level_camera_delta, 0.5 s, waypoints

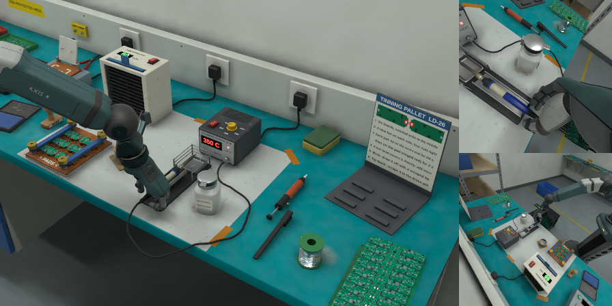R -188 872 1010, -29 87 40, 74 46 -48, 28, tips 15 25 124, 24 69 125, 6 68 125. Base. Camera 917, 0 60 80, 100 0 0

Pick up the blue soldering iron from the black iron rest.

R500499501499501500486t500507500i500492500m500492500 B500500500
